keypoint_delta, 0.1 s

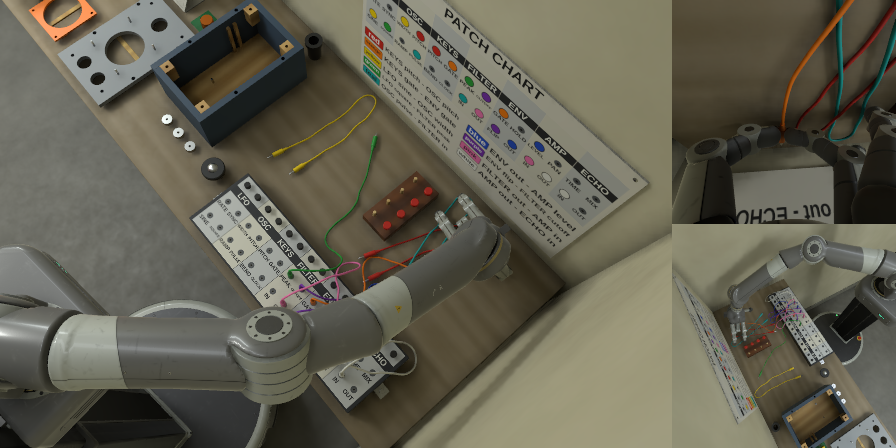R 294 1165 339, 27 92 29, -59 -8 80, 3, tips 0 -16 158, 30 109 168, 0 10 160, -30 107 170. Base. Camera 1184, -2 95 32, 100 2 0

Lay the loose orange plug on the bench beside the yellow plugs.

R498486500497500503502501496t500506497i500492505m500490495r500492505 B500500500
